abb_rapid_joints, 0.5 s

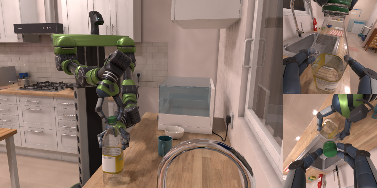R joints -5 76 37 -41 -98 -94, 845 -231 275, 24 2 -97, -5 100 1, 34, tips 0 -26 145, 12 26 147, -12 24 147. L joints -25 54 35 75 -48 19, 842 -230 162, 83 -50 -25, -51 -86 0, 73, tips 0 45 145, 12 -45 146, -12 -46 146. Torso joints 616. Camera 1657 -572 558, -84 49 -21, 51 86 0
T_ROB_R: MoveAbsJ [-4.7,76.3,36.8,-40.5,-97.7,-94.3], vmax, fine, tool0;
T_ROB_R: g_MoveTo 34.1;
T_ROB_R: Set_thumb [0.0,-26.2,145.4];
T_ROB_R: Set_index [11.5,25.6,146.7];
T_ROB_R: Set_middle [-11.5,24.3,146.7];
T_ROB_L: MoveAbsJ [-24.6,54.4,35.4,75.3,-48.0,19.3], vmax, fine, tool0;
T_ROB_L: g_MoveTo 73.2;
T_ROB_L: Set_thumb [0.0,45.0,144.9];
T_ROB_L: Set_index [11.5,-45.0,146.5];
T_ROB_L: Set_middle [-11.5,-45.6,146.5];
Set_torso [615.9];

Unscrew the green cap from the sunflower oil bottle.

T_ROB_R: MoveAbsJ [-3.3,71.5,47.2,-35.0,-92.9,-109.8], vmax, fine, tool0;
T_ROB_R: g_MoveTo 12.8;
T_ROB_R: Set_thumb [0.0,-7.5,139.2];
T_ROB_R: Set_index [11.5,10.0,142.8];
T_ROB_R: Set_middle [-11.5,9.6,142.7];
T_ROB_L: MoveAbsJ [-24.6,54.4,35.5,75.3,-48.0,19.3], vmax, fine, tool0;
T_ROB_L: g_MoveTo 58.6;
T_ROB_L: Set_thumb [0.0,16.3,139.3];
T_ROB_L: Set_index [11.5,-20.2,143.5];
T_ROB_L: Set_middle [-11.5,-20.6,143.5];
